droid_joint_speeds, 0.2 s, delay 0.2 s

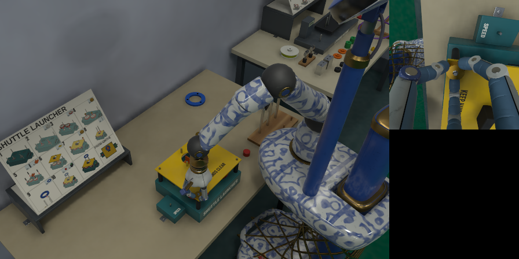R joints -84 38 -17 108 18 37 68, 205 424 900, -1 0 -100, 98 -21 -1, 22, tips 0 -17 146, 19 5 146, -18 11 146. Torso joints 586. Base. Camera -418 936 2022, 56 -44 -70, -62 -78 0

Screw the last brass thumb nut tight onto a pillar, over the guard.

[-0.01, -0.03, -0.01, 0.02, -0.01, 0.01, 0.01, 0.81, 0.000, -0.016, 0.002, 0.005, 0.004, 0.001, -0.011, 0.010, 0.002, 0.000, 0.000, 0.000, 0.00]
